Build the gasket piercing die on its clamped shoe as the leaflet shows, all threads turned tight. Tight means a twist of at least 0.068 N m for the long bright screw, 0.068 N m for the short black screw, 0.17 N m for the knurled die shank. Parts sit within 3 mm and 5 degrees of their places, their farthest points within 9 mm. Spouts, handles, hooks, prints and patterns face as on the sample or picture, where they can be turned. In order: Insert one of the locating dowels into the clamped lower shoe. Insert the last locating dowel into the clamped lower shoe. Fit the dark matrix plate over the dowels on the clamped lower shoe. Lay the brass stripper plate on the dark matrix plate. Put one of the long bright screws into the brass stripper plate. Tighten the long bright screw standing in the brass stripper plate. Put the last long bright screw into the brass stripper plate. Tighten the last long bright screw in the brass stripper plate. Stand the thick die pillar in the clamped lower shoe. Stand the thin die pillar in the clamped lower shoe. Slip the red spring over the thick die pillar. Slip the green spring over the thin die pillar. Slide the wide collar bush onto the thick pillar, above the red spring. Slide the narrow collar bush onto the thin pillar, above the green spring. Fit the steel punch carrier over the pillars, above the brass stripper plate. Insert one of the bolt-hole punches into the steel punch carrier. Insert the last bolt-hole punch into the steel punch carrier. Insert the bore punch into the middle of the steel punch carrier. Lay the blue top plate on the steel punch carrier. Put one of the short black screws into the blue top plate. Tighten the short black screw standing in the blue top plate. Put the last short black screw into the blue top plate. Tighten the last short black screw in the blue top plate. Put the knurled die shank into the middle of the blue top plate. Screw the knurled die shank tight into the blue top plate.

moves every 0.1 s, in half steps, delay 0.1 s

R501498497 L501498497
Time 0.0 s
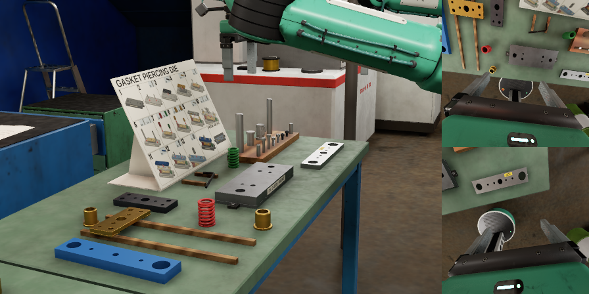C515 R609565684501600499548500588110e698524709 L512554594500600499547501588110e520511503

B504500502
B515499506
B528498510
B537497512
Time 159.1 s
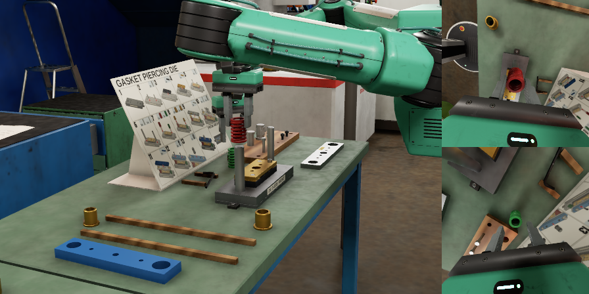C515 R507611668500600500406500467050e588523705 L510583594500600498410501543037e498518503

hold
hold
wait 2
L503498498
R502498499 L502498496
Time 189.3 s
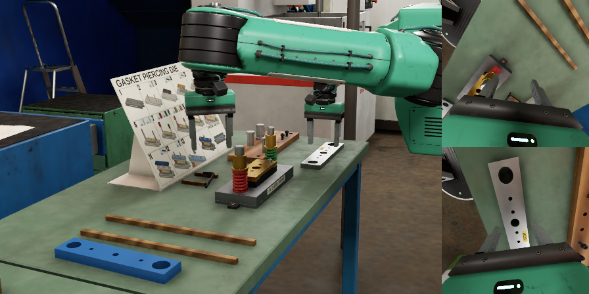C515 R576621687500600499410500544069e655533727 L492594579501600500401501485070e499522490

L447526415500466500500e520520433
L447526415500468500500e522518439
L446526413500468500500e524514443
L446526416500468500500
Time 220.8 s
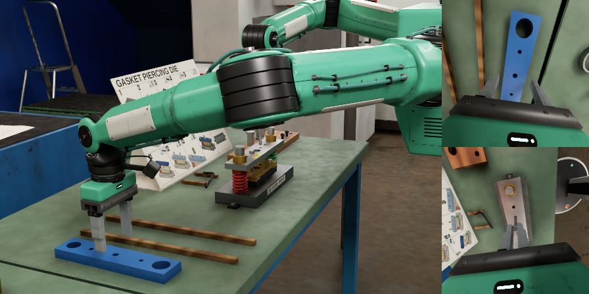C515 R524590624500600499590499457010e581520698 L449620512502600501453501412070e515536454

R503510501
R504504502
hold
R503498501
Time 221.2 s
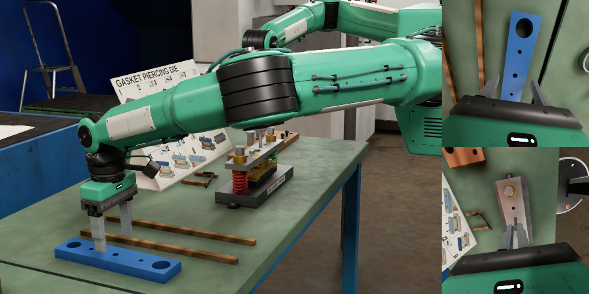C515 R524592624500600499590499457010e580521698 L448620512502600501453501412070e515536454

hold
R503502501
R503514501
R503528501
R503538501
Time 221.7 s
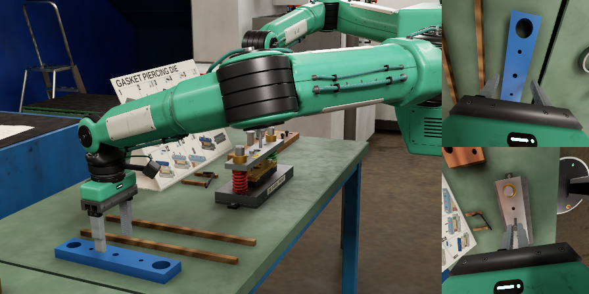C515 R525594624500600499590500457010e580522698 L449620512502600501453501412070e515536454

R501540502
R503530501e492514496
R503520501e495506496
R503514501
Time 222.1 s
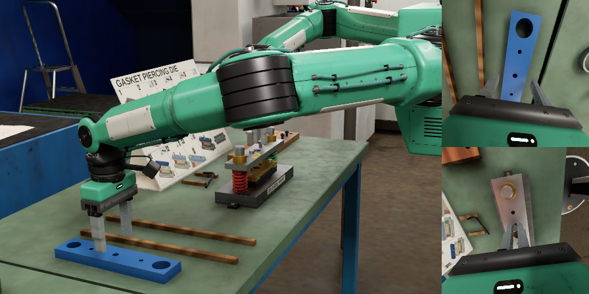C515 R524602624501600499590499457010e579526698 L448620512502600501453501412070e515536454

R503512501
hold
hold
hold
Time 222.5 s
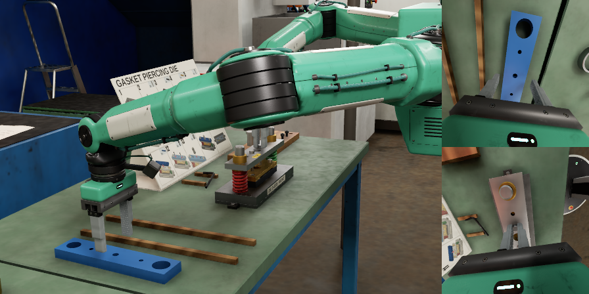C515 R524604624500600500590500457010e578527697 L449620512502600501453501412070e515536454

R503498501
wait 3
R503498501500500500511
hold
hold
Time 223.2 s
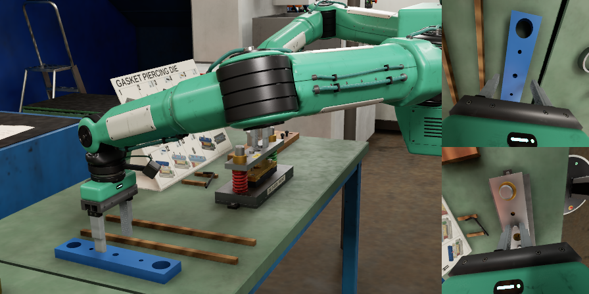C515 R524604624500600500590499457019e578527697 L449620512502600501453501412070e515536454

hold
R503494501
R504484502
R504466509500500500521
R503444529
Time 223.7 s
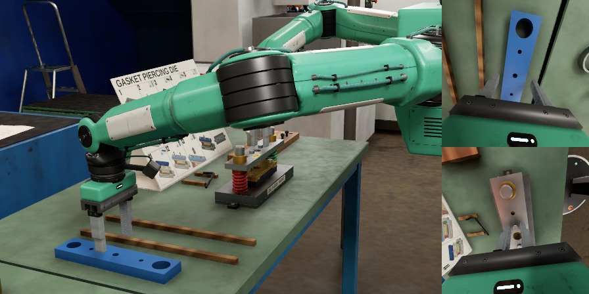C515 R524603624500600500590499457021e579526698 L449620512502600501453501412070e515536454

R501440555
R500458579
R500482597
R497498603
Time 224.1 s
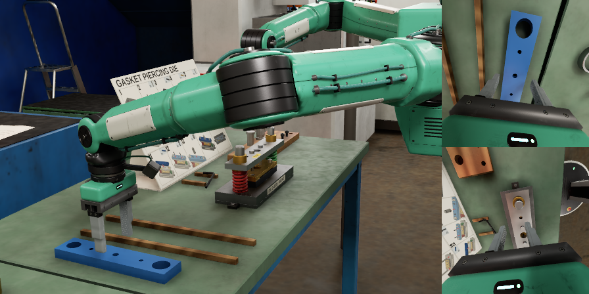C515 R524593633500600500590499457042e587522704 L449620512502600501453501412070e515536454

R497508603e552508537
R499514602e548508532
R501516601
R498520600
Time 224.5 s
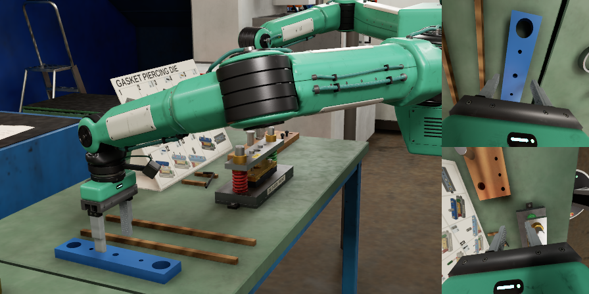C515 R523594658500600499590499457042e599524712 L449620512502600501453501412070e515536454

R498524600
R499526599
R499528599501500502500
R498530598
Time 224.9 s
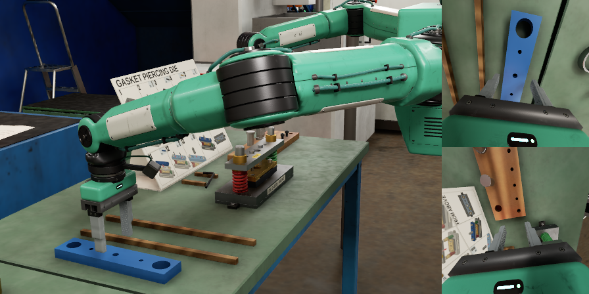C515 R523599681501600499590499457042e608528718 L449620512502600501453501412070e515536453

R499528595e512514507
R498528586
R498522569
R501516548
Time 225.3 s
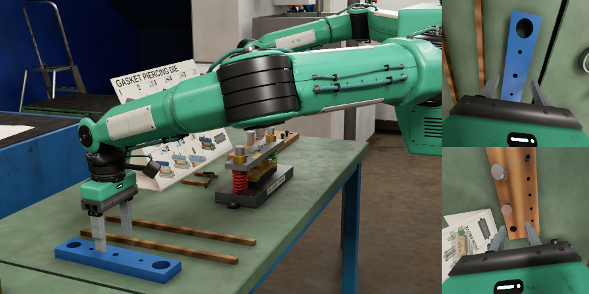C515 R522605700500600499590500457042e612532720 L449620512502600501453501412070e515536453

R502506528
hold
hold
R502500499
